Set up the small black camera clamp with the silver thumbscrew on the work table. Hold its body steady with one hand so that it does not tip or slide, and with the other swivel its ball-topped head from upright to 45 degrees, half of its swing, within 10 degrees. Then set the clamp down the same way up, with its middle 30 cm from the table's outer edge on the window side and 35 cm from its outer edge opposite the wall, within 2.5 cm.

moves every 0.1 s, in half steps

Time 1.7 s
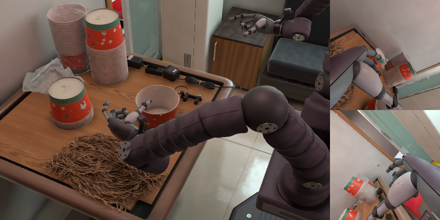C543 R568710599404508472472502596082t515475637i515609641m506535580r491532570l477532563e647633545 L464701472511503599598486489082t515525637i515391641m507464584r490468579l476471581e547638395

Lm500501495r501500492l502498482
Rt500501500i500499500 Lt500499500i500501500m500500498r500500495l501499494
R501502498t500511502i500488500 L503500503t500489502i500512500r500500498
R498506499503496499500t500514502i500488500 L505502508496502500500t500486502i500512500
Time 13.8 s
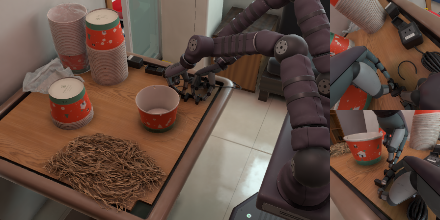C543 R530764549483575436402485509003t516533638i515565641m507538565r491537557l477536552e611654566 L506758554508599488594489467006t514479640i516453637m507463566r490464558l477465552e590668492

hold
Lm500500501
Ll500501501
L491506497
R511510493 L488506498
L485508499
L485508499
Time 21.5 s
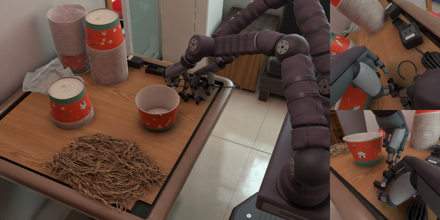C543 R529763549484575436401487509006t516528639i515559640m507538565r491537557l477536552e611653565 L506757553507599488594489467015t514481640i515436640m507466579r491467570l478468562e591668492

Rt501515496 L503456492i500498500
R498494499 L499440491t500501500
R492484499 L497424486
R480474501 L492416480504502501500
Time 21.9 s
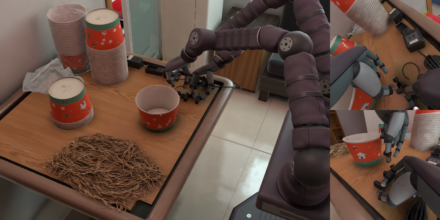C543 R528762549484575436401487509005t516528639i515560640m507538565r491537557l477536552e610653565 L506748552507599488594490467017t515482640i515435640m507465580r491467570l478468562e592664490

R450466507 L491412473513508505500
R420464515 L488412468524514509500t500506500i500494500
R391468517 L489412462532518512500t500514500i500486500
R375474516 L486414458538520512500
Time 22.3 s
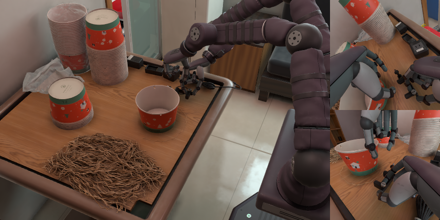C543 R516757551485575436401487508005t516528639i515560640m507538565r491537557l477536552e606653563 L504735548502600500591498459032t514492640i515425640m507465580r491467570l478468562e593653482

R366480510 L481418453540520513500
R362486504 L479422447540520513500
R360490499 L476428444538520514500
R360494493 L475434442538520514500
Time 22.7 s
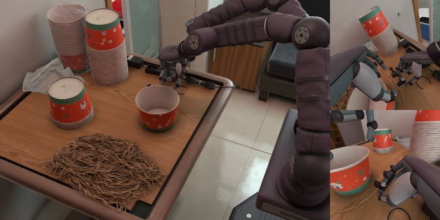C543 R494755553485575436401487508005t516528639i515560640m507538565r491537557l477536552e593660561 L500723542496598521586514451038t515496640i515421640m507465580r491467570l478468562e592639467

R364500486 L472444443534518512500
R372508478 L473456445530516511500
R388520476 L478470456523512508500
R407530474 L485480467517510506500
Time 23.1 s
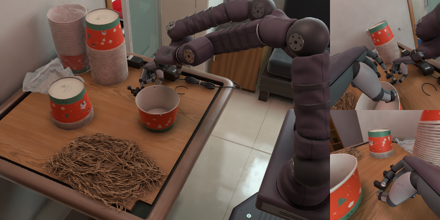C543 R475757550485575436401487508005t516528639i515560640m507538565r491537557l477536552e580670557 L495716535493593537581527447038t515496640i515421640m507465580r491467570l478468562e583630450

R437536479 L492488480
R464534487
R485526494
R494518498 L501498496
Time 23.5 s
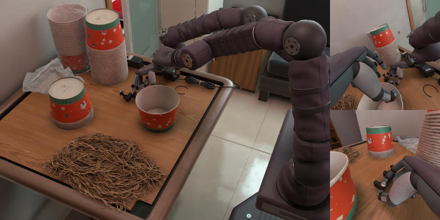C543 R468762548485575436401487508005t516528639i515560640m507538565r491537557l477536552e573677555 L495715534493592539579529446038t515496640i515421640m507465580r491467570l478468562e579628445

hold
R501504498i502487496
hold
hold
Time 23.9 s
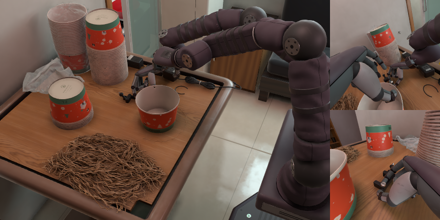C543 R468763548484575436401487509005t516529639i515560641m507538565r491537557l477536552e573678555 L495715534493592539579529446038t515496640i515421640m507465580r491467570l478468562e579628445

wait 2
Rt501507498i501493498
Rt501500500i500499500
Rt500498500i500502500
Rt500496500i500504500
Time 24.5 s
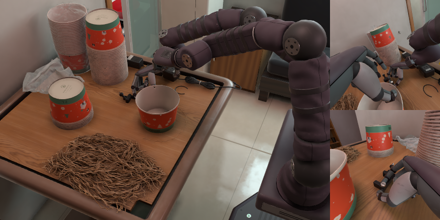C543 R468763548484575436401487509008t516527639i515562641m507538565r491537557l477536552e573678555 L495715534493592539579529446038t515496640i515421640m507465580r491467570l478468562e579628445

Rt500492500i500506499m500499503r500498503l500499503
Rt500492500m500499507r500498506l500497506
Rt499495501i500501500m500499507r500498506l501496507
Rm500500507r500499507l500498506
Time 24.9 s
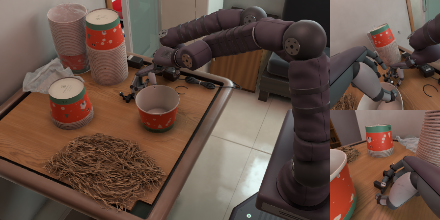C543 R468763548484575436401487509018t516519639i515567640m507537570r491535562l478533556e573678555 L495715534493592539579529446038t515496640i515421640m507465580r491467570l478468562e579628445

R501490496m500499506r500498506l500499504 L501498498
R500476494t500499500m500499506r500498505l500500503
R502452494m500499504
R510424497
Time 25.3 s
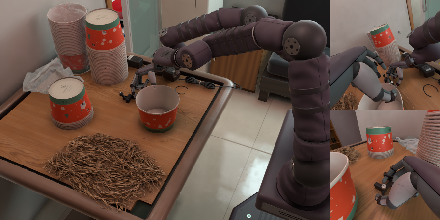C543 R468760548484575436401486509018t515518640i515566641m507535579r491532570l478532562e574676555 L494715534493592539579529446038t515496640i515421640m507465580r491467570l478468562e579628445

R521406506
R535396519e538430490
R552402532t500488500i500512500
R564410545t500482500i500518500
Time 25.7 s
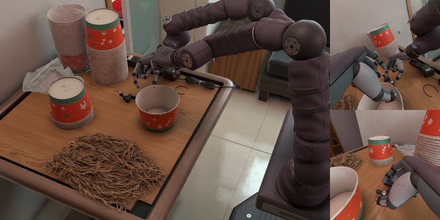C543 R472746550484575436401486509023t515515640i515569641m507535580r491532570l478532562e579666553 L494715534493592539579529446038t515496640i515421640m507465580r491467570l478468562e579628445

R574422555
R578432561
R573446557
R562460546
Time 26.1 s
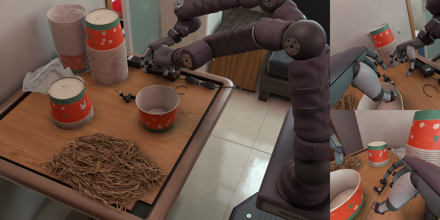C543 R484735559484575436401486509045t515500640i515584641m507535580r491532570l478532562e589658555 L494715534493592539579529446038t515496640i515421640m507465580r491467570l478468562e579628445

R543474533
hold
R511492506
hold
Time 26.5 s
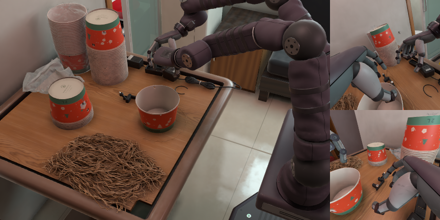C543 R489732563484575436401487509045t515500640i515584641m507535580r491532570l478532562e592655557 L494715534493592539579529446038t515496640i515421640m507465580r491467570l478468562e579628445

hold
hold
hold
hold
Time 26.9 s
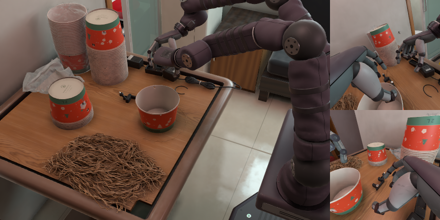C543 R489732563484575436401487509045t515500640i515584641m507535580r491532570l478532562e592655557 L494715534493592539579529446038t515496640i515421640m507465580r491467570l478468562e579628445

hold
hold
hold
hold
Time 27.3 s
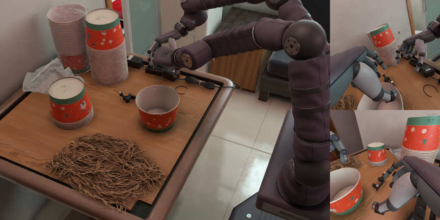C543 R489732563484575436401487509045t515500640i515584641m507535580r491532570l478532562e592655557 L494715534493592539579529446038t515496640i515421640m507465580r491467570l478468562e579628445

done
